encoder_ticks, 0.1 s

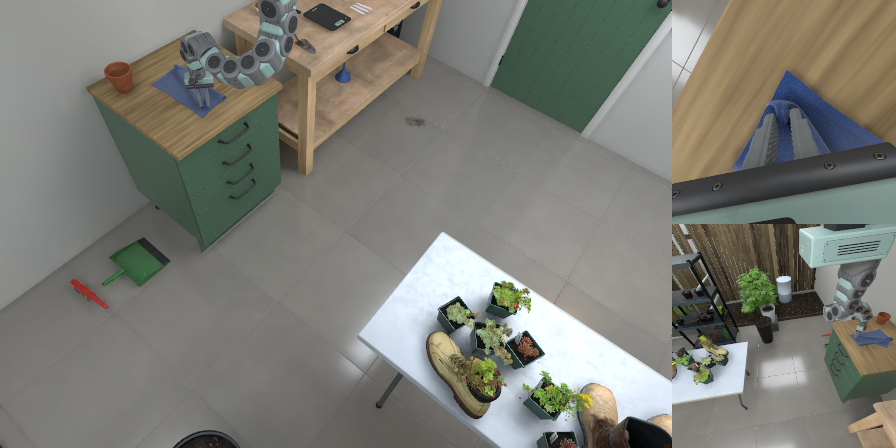R joints -12 -1 -30 29 -62 -33 28, 420 149 936, -1 0 -100, 65 76 -1, 18. Torso joints 530. Base. Camera -885 1018 2268, 30 -47 -83, -78 -63 7
1916,2034,1705,2380,1345,1669,2370,18,530,0,0,2048

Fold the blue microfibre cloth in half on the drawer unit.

1915,2034,1705,2381,1345,1669,2368,26,530,0,0,2048
